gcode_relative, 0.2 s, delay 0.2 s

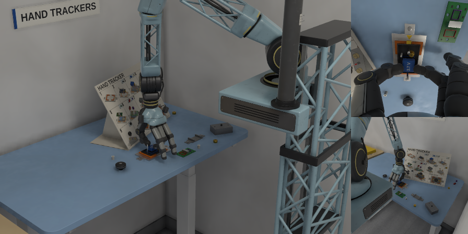R 548 161 884, -4 3 -100, -100 4 4, 22, tips 0 -26 158, 30 94 177, 0 19 160, -30 94 176. Base. Camera -758 1565 1791, 60 -71 -38, -77 -64 0

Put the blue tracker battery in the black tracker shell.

G91 G1 X0.7 Y-0.5 Z-2.7 A0.0 B0.0 C0.0 S7.1
